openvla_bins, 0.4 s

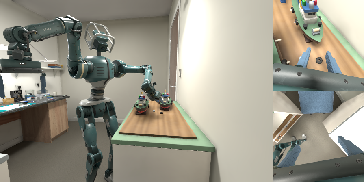R -436 4 484, 0 99 13, -62 10 -78, 110. L 190 86 1012, 56 58 59, 67 11 -74, 43. Base. Camera 330, 0 -99 -13

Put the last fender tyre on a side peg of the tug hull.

128 128 128 128 128 128 255 138 172 127 148 131 103 100 128 128 128
